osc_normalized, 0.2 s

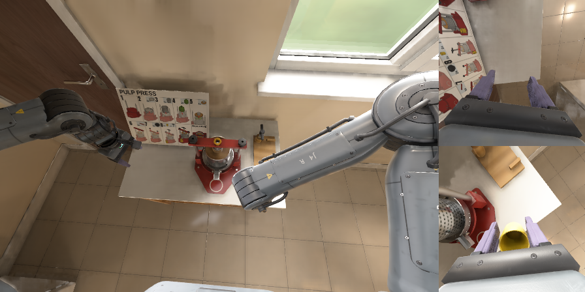R 344 -125 165, 30 -16 -94, -48 -88 0, 56. L 412 359 230, 0 0 -100, -95 31 0, 70. Base. Head 4 66. Camera 219 4 801, 41 3 -91, 7 -100 0

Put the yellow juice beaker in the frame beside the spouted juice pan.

[-0.169, 0.153, -0.199, -0.003, -0.006, 0.221, -0.01, 0.000, 0.000, 0.000, 0.000, 0.000, 0.000, -0.48, 0.000, 0.000, 0.000, 0.000, 0.000]
